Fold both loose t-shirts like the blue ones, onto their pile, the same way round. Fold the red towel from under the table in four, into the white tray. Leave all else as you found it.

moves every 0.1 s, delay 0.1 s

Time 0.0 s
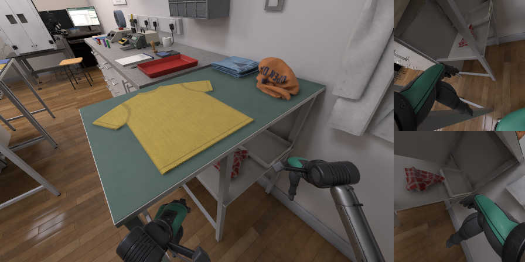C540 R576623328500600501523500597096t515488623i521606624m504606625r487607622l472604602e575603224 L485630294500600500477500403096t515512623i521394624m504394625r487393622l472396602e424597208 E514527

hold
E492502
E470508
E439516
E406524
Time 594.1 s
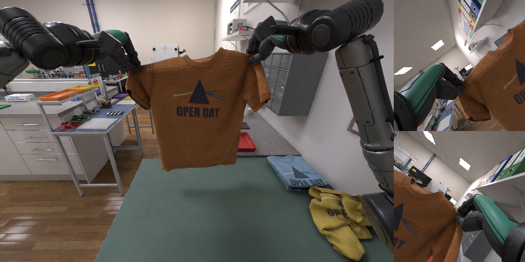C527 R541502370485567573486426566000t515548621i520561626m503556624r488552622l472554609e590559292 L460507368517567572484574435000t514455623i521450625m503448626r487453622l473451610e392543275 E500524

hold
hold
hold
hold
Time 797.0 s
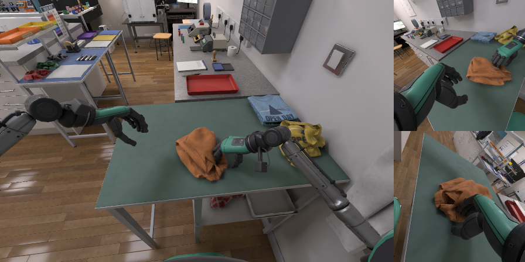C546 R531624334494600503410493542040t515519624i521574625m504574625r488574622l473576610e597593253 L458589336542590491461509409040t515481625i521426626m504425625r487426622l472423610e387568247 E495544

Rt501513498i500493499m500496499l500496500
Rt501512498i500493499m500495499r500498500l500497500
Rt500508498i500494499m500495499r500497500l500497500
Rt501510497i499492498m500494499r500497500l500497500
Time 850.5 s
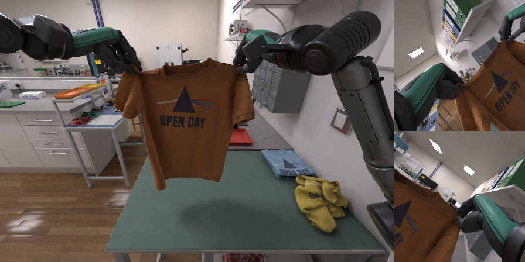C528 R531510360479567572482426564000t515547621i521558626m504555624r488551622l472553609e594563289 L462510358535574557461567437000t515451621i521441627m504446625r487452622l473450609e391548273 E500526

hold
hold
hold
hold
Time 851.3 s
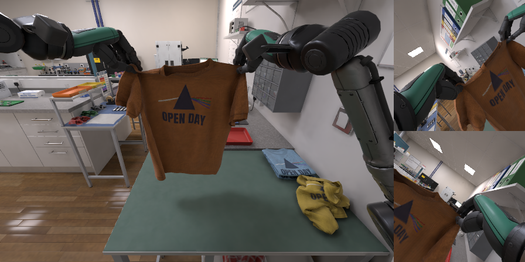C528 R531510360479567571482426564000t515547621i521558626m504555624r488551622l472553609e594563288 L462510358535574557461567437000t515451621i521441627m504446625r487452622l473450609e391548272 E500526

hold
hold
L500500501
hold
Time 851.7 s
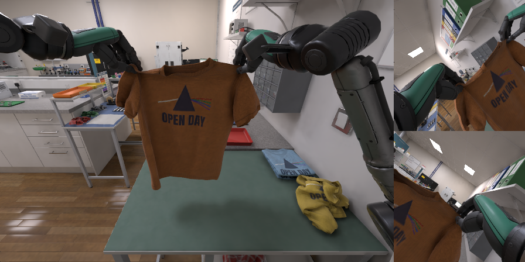C528 R531510360479567572482426564000t515547621i521558626m504555624r488551622l472553609e594563289 L462510358535574557461567437000t515451621i521441627m504446625r487452622l473450609e391548273 E500526

R498502509 L498502509
R494506525 L494506526501499500500
R491509538499501500500 L491509539
R490511544 L490511544501499499500
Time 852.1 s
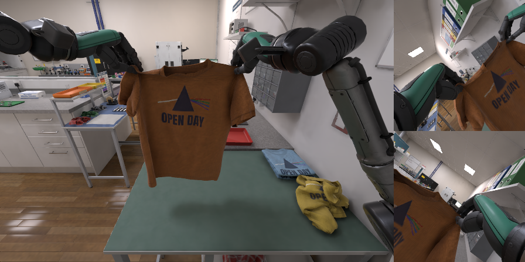C528 R529512367480567571482426565000t515547621i521558626m504555624r488551622l472553609e590563292 L461512366535574558461568437000t515451621i521441627m504446625r487452622l473450609e394549277 E500526

R489511544499501499500 L489511545
R490511542 L490511543501499499500
R490509540500501500500 L491510541502499499500
R491510540499501500500 L490509541
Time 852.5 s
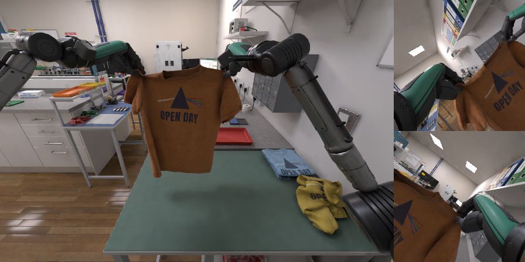C528 R525516383481569570482427566000t515547621i521558626m504555624r488551622l472553609e584562294 L457516382535573558463568437000t515451621i521441627m504446625r487452622l473450609e399550282 E500526

R491510541 L489509542502499500500
R490510543 L490510543
R490510543500501500500 L490510544501498499500
R490510542499501499500 L489510544502498499500
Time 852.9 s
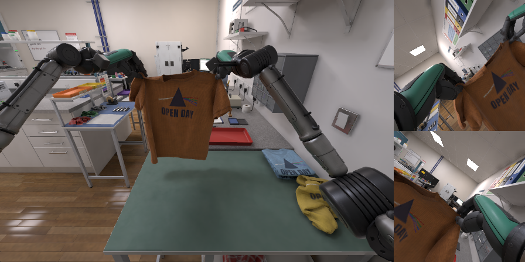C528 R521521402481570569482429568000t515547621i521558626m504555624r488551622l472553609e575557299 L452521401535572560463569438000t515451621i521441627m504446625r487452622l473450609e409549290 E500526

R492512534 L491512536
R495516523 L495516523
R498519515 L497518515
R498520513 L497519513
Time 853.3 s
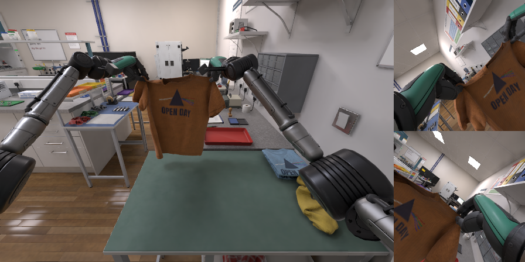C528 R517527417482571568482430569000t515547621i521558626m504555624r488551622l472553609e565550301 L449527416535571561465570438000t515451621i521441627m504446625r487452622l473450609e421543296 E500526

R502516510 L501515511
R508509505 L508509505
R515504501 L513503501
R516501499 L515502499
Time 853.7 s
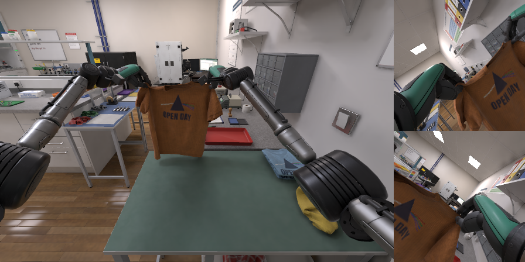C528 R519534421483571568482430569000t515547621i521558626m504555624r488551622l472553609e565552301 L450534421535571561465571438000t515451621i521441627m504446625r487452622l473450609e426544298 E500526

R516500499 L516500498
R516501499 L515501499
R515502499 L514502499
R513503497 L512503497
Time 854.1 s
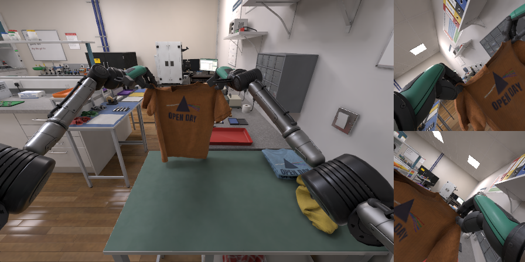C528 R525534421482571569482429568000t515547621i521558626m504555624r488551622l472553609e568553301 L456535421535571561465571438000t515451621i521441627m504446625r487452622l473450609e427545299 E500526

R511502495 L511502496e495505498
R511502495e513503497 L511502495
R511502495 L511502494
R512502495 L511502495
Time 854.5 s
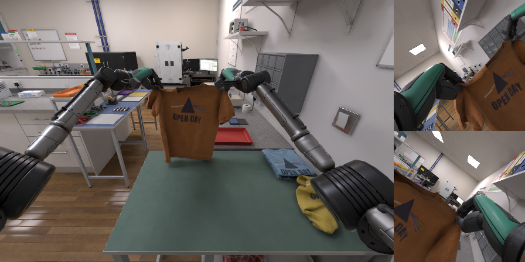C528 R531536420483571568482429568000t515547621i521558626m504555624r488551622l472553609e574555299 L462536419535571562465571438000t515451621i521441627m504446625r487452622l473450609e425548298 E500526

R512503496 L511503495
R512502496 L512502495
R510502496 L509502496
hold
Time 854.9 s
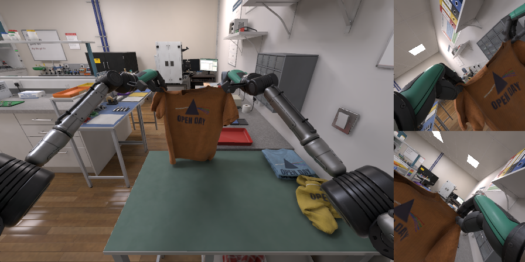C528 R535537418483571569482429568000t515547621i521558626m504555624r488551622l472553609e577557298 L467537417535571561465571438000t515451621i521441627m504446625r487452622l473450609e425550297 E500526

L500499499
hold
hold
hold
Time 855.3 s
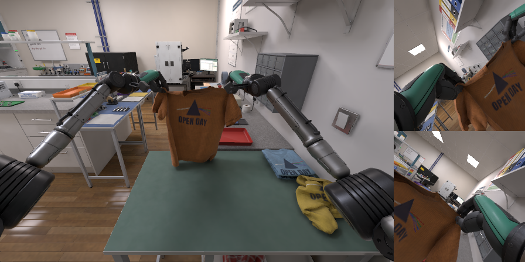C528 R536537418483571568482429568000t515547621i521558626m504555624r488551622l472553609e578558298 L468538417535571561465571438000t515451621i521441627m504446625r487452622l473450609e425551297 E500526

hold
R501498499
L499499499
hold
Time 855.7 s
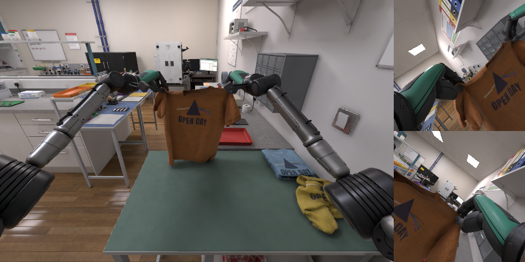C528 R536537417482571568482429568000t515547621i521558626m504555624r488551622l472553609e578558298 L468537417535571561465571438000t515451621i521441627m504446625r487452622l473450609e425551297 E500526

hold
hold
hold
hold
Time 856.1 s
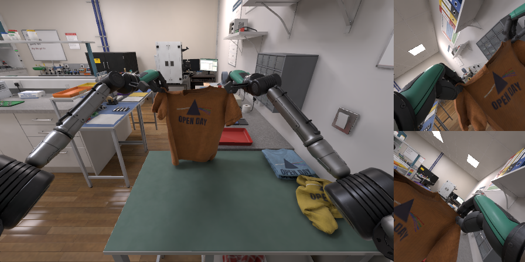C528 R536537417483571568482429568000t515547621i521558626m504555624r488551622l472553609e578558298 L467537417535571561465571438000t515451621i521441627m504446625r487452622l473450609e425551297 E500526

hold
hold
hold
hold
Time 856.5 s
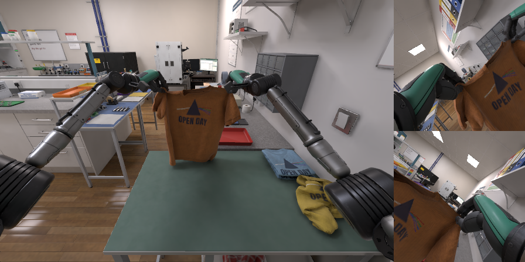C528 R536537417483571568482429568000t515547621i521558626m504555624r488551622l472553609e578558298 L467537417535571561465571438000t515451621i521441627m504446625r487452622l473450609e425551297 E500526

hold
hold
hold
hold
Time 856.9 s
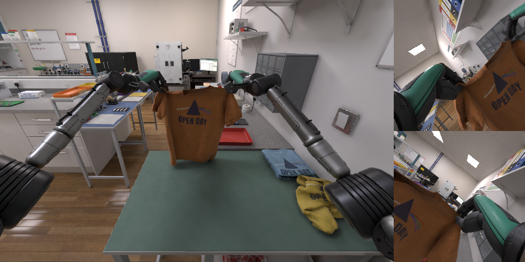C528 R536537417483571568482429569000t515547621i521558626m504555624r488551622l472553609e578558298 L467537417535571561465571438000t515451621i521441627m504446625r487452622l473450609e425551297 E500526

hold
hold
hold
hold
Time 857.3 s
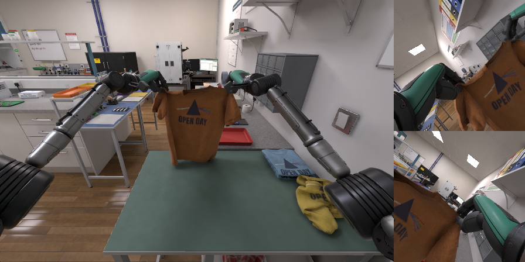C528 R536537417483571568482429569000t515547621i521558626m504555624r488551622l472553609e578558298 L467537417535571561465571438000t515451621i521441627m504446625r487452622l473450609e425551297 E500526

hold
hold
hold
hold
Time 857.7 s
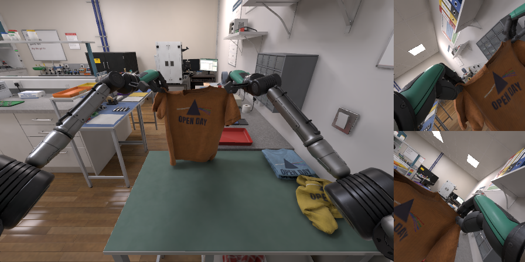C528 R536537417483571568482429569000t515547621i521558626m504555624r488551622l472553609e578558298 L467537417535571561465571438000t515451621i521441627m504446625r487452622l473450609e425551297 E500526

hold
hold
hold
hold
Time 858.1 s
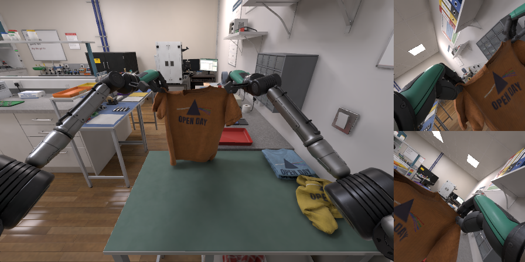C528 R536537417483571568482429569000t515547621i521558626m504555624r488551622l472553609e578558298 L467537417535571561465571438000t515451621i521441627m504446625r487452622l473450609e425551297 E500526

hold
hold
hold
hold
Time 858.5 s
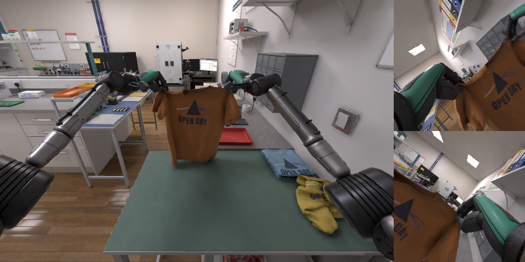C528 R536537417483571568482429569000t515547621i521558626m504555624r488551622l472553609e578558298 L467537417535571561465571438000t515451621i521441627m504446625r487452622l473450609e425551297 E500526

hold
hold
hold
hold
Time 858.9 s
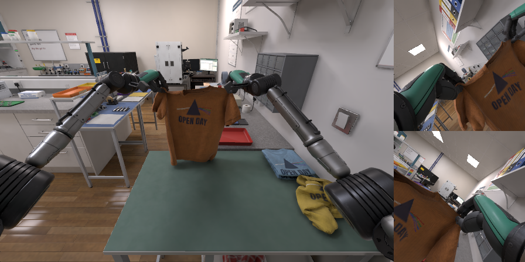C528 R536537417483571568482429569000t515547621i521558626m504555624r488551622l472553609e578558298 L467537417535571561465571438000t515451621i521441627m504446625r487452622l473450609e425551297 E500526

hold
hold
hold
hold
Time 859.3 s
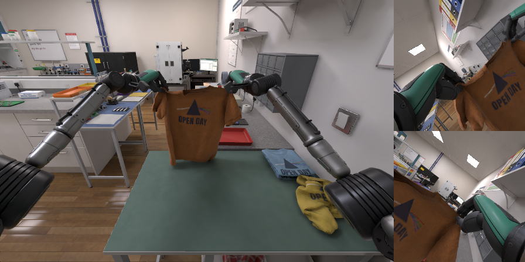C528 R536537417483571568482429569000t515547621i521558626m504555624r488551622l472553609e578558298 L467537417535571561465571438000t515451621i521441627m504446625r487452622l473450609e425551297 E500526

hold
R502498500 L502504499
R503497500 L503508499
R503496499 L503510500
R504497499 L504510500
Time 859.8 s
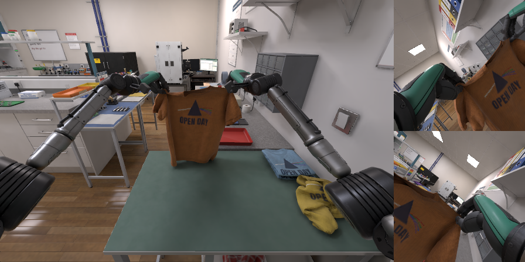C528 R537537417482571568482429569000t515547621i521558626m504555624r488551622l472553609e579557298 L468540417535571561465571438000t515451621i521441627m504446625r487452622l473450609e425552297 E500526

R508498500 L508508500
R511499500 L512504499
R513499499 L514503499
R514500499 L513503499
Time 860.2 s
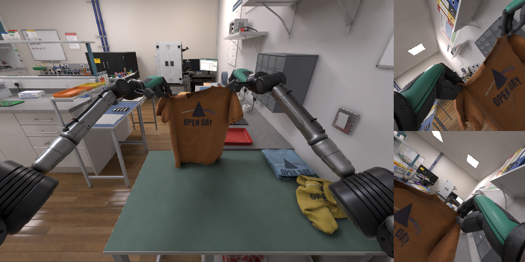C528 R540536417483571568482429568000t515547621i521558626m504555624r488551622l472553609e581557297 L472543417535571561465571438000t515451621i521441627m504446625r487452622l473450609e426554297 E500526

R514499499 L513503499
R513499500 L512503499
R512499499 L512503499
R512500497 L512502498
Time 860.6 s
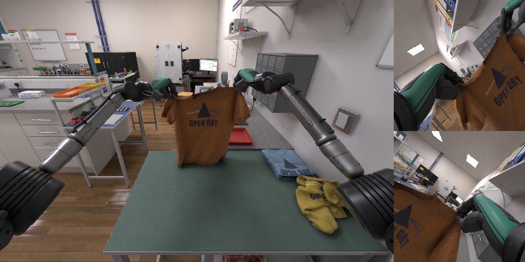C528 R545536417482571568482429568000t515547621i521558626m504555624r488551622l472553609e583557296 L477544417535571561465571438000t515451621i521441627m504446625r487452622l473450609e428555297 E500526

R512500496 L512501496
R512500496 L512501496
R513500497 L511501497
R512500497 L511501497
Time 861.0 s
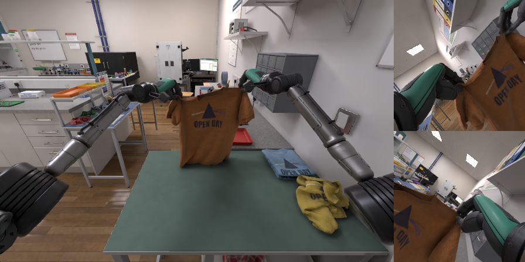C528 R551536416483571569482429568000t515547621i521558626m504555624r488551622l472553609e586558295 L483545416535571561465571438000t515451621i521441627m504446625r487452622l473450609e429556298 E500526

R512500497 L512501497
R511500497 L511501497
R507499498 L507500497
R503499499
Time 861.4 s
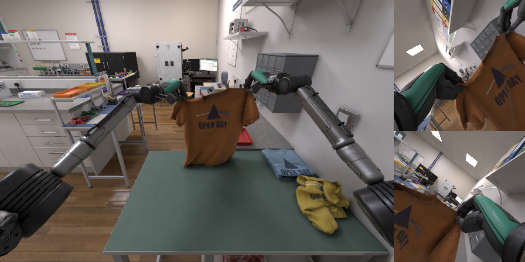C528 R556536415483571568482429568000t515547621i521558626m504555624r488551622l472553609e589558293 L488546415535571561465571438000t515451621i521441627m504446625r487452622l473450609e431556298 E500526

hold
hold
hold
hold
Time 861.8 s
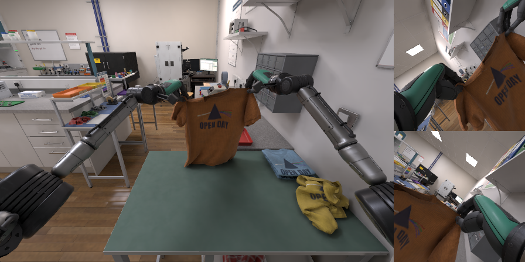C528 R557536415483571568482429568000t515547621i521558626m504555624r488551622l472553609e590558293 L488546414535571561465571438000t515451621i521441627m504446625r487452622l473450609e431557298 E500526

hold
hold
hold
hold
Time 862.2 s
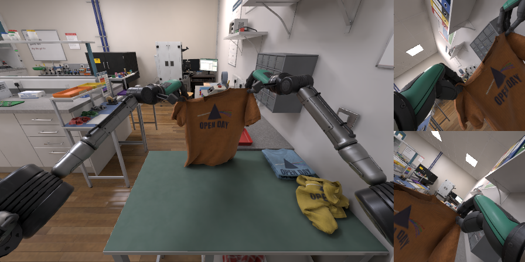C528 R557536415483571568482429568000t515547621i521558626m504555624r488551622l472553609e590558293 L488546415535571561465571438000t515451621i521441627m504446625r487452622l473450609e431557298 E500526

hold
hold
hold
hold
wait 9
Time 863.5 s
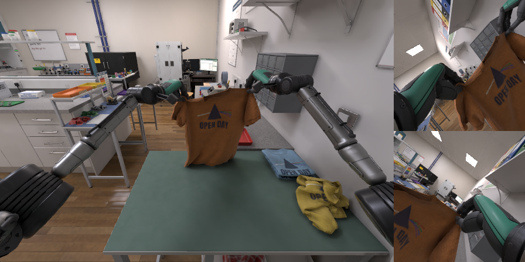C528 R557536415483571568482429568000t515547621i521558626m504555624r488551622l472553609e590558293 L488546415535571561465571438000t515451621i521441627m504446625r487452622l473450609e431557298 E500526

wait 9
R500501498 L499500498
R500507490 L499505491e489505496
R500515482 L500510482
R500518478 L500513478
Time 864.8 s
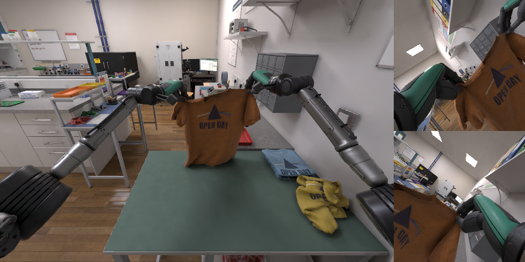C528 R557539412483571569482429568000t515547621i521558626m504555624r488551622l472553609e592562290 L488548412535571561465571438000t515451621i521441627m504446625r487452622l473450609e427559296 E500526

R500518477 L499513477
R499519479 L499514479
R498519481 L498515481
R498520482 L497515482
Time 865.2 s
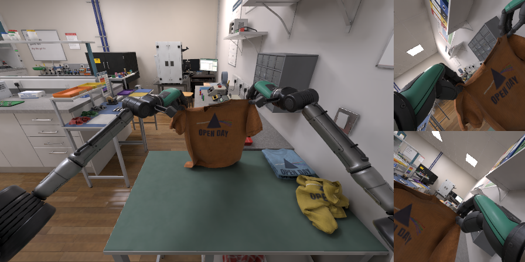C528 R556546404483571569482429568000t515547621i521558626m504555624r488551622l472553609e597569285 L488553404535571562465571439000t515451621i521441627m504446625r487452622l473450609e422566292 E500526

R498520482 L497516482
R498519482 L498516482
R497519482 L497515482
R497519481 L496516481
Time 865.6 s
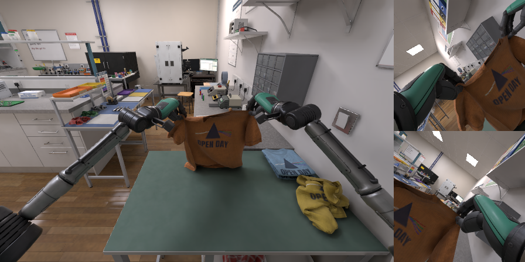C528 R555556395483571569482429568000t515547621i521558626m504555624r488551622l472553609e601577276 L487561395535571562465571439000t515451621i521441627m504446625r487452622l473450609e416574285 E500526

R495520480 L495517481500499500500
R494520480 L495517480
R495519480 L494518480500499500500
R495519480 L495518480500499500500
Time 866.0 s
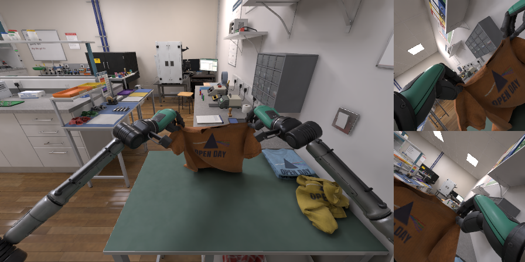C528 R554563388483571569482429568000t515547621i521558626m504555624r488551622l472553609e603582270 L485567387534571562466571438000t515451621i521441627m504446625r487452622l473450609e413579279 E500526

R495520480 L495517480499498500500
R495520480 L495518480
R495518482e504508482 L495517482500499500500
R497511489 L497510489
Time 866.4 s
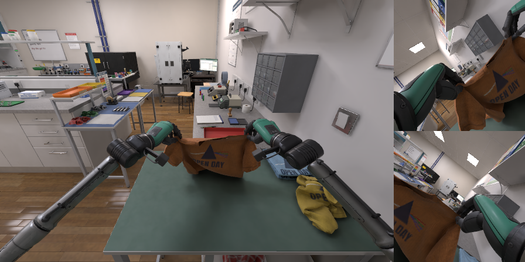C528 R551572379483571569482429568000t515547621i521558626m504555624r488551622l472553609e604588261 L483575379533571562467570437000t515451621i521441627m504446625r487452622l473450609e410585270 E500526

L499503496
hold
hold
hold
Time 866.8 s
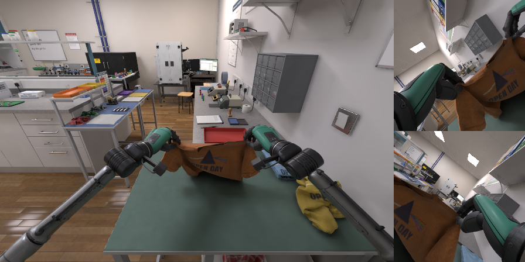C528 R551575376483571569482429568000t515547621i521558626m504555624r488551622l472553609e605589259 L483578376533571563467571437000t515451621i521441627m504446625r487452622l473450609e409587267 E500526

hold
hold
hold
hold
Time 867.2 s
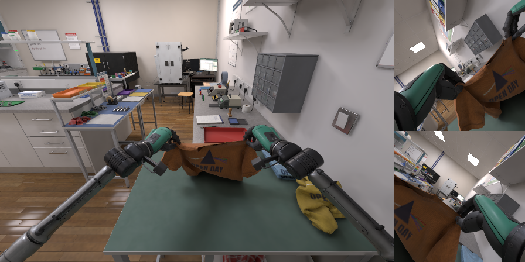C528 R551575376483571569482429568000t515547621i521558626m504555624r488551622l472553609e605589259 L483578376533571563467570437000t515451621i521441627m504446625r487452622l473450609e409587267 E500526

hold
hold
hold
hold
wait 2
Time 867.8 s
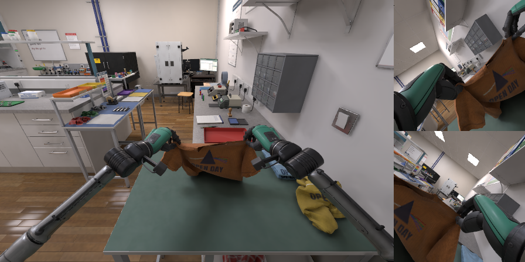C528 R551575376483571569482429569000t515547621i521558626m504555624r488551622l472553609e605589259 L483578376533571562467570437000t515451621i521441627m504446625r487452622l473450609e409587267 E500526

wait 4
Re494506499
Re486513498
Re480517498
Re477518498
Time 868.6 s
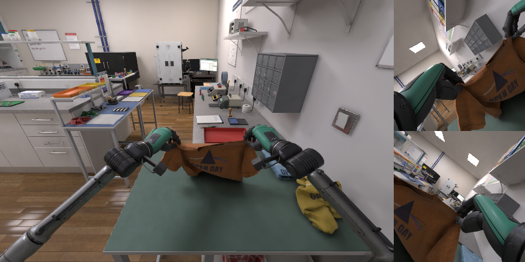C528 R551575376483571569482429568000t515547621i521558626m504555624r488551622l472553609e602591258 L483578376533571562467570437000t515451621i521441627m504446625r487452622l473450609e409587267 E500526

Re481513499
hold
hold
hold
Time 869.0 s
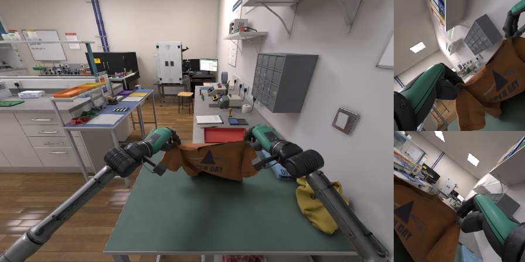C528 R551575376483571568482429569000t515547621i521558626m504555624r488551622l472553609e595597258 L483578376533571562467570437000t515451621i521441627m504446625r487452622l473450609e409587267 E500526

hold
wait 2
R499498492 L498495493500501500500
R498496485 L497490486
R498495483 L497488483500501500500
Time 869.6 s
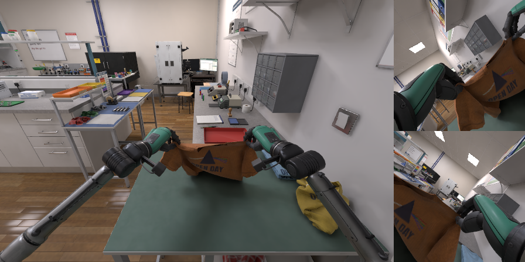C528 R550575374483571568482429569000t515547621i521558626m504555624r488551622l472553609e595597257 L482577374533571562467570437000t515451621i521441627m504446625r487452622l473450609e408587266 E500526

R498495483 L497488482500502500500
R498496483 L497489483
R498497483 L497490484500501500500
R498499482 L497495482
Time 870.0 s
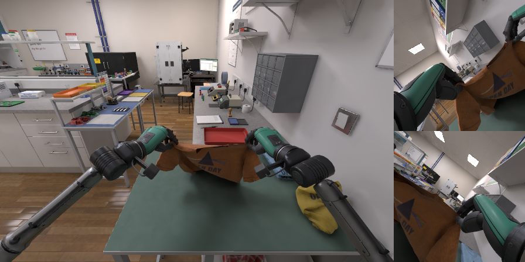C528 R549573367483571569482429568000t515547621i521558626m504555624r488551622l472553609e596598252 L481572366534571562465570438000t515451621i521441627m504446625r487452622l473450609e404586263 E500526

R498502480 L497501480
R498503479 L497504479
R498503479 L497504479
R497503479 L497504479
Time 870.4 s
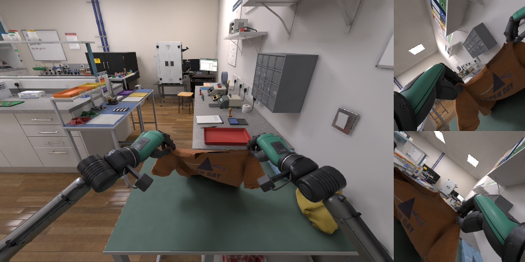C528 R549574358483571569482429568000t515547621i521558626m504555624r488551622l472553609e597600245 L480573358535571561465571438000t515451621i521441627m504446625r487452622l473450609e400586257 E500526

R497503481 L497504481
R499502489 L498502488
R500501496
hold
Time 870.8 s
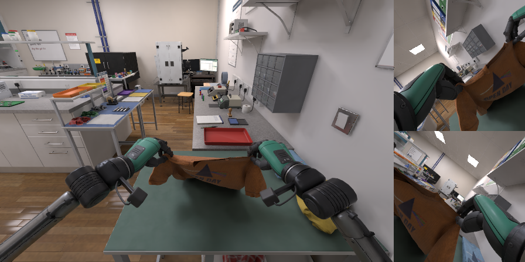C528 R548575352483571569482429568000t515547621i521558626m504555624r488551622l472553609e597601239 L479574351535571562465571438000t515451621i521441627m504446625r487452622l473450609e397587251 E500526

hold
L500500500
hold
hold
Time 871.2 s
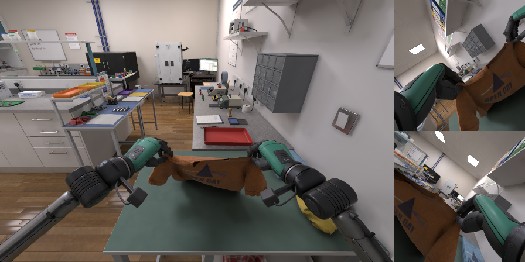C528 R548575352483571569482429569000t515547621i521558626m504555624r488551622l472553609e597601238 L479574351535571561465570438000t515451621i521441627m504446625r487452622l473450609e397587251 E500526

R499500500
hold
hold
hold
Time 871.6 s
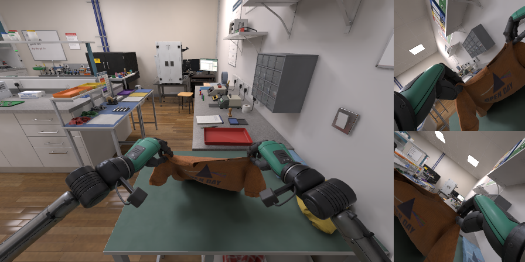C528 R547575352483571569482429569000t515547621i521558626m504555624r488551622l472553609e597601238 L479574351535571561465570438000t515451621i521441627m504446625r487452622l473450609e397587251 E500526

hold
hold
hold
hold
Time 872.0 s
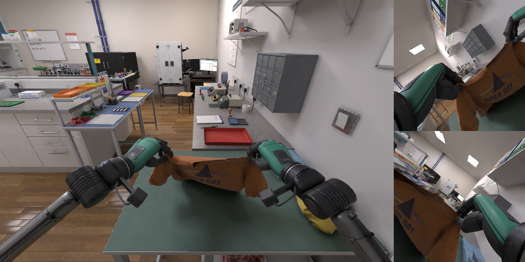C528 R547575352483571569482429569000t515547621i521558626m504555624r488551622l472553609e597601238 L479574351535571561465570438000t515451621i521441627m504446625r487452622l473450609e397587251 E500526

hold
hold
hold
hold
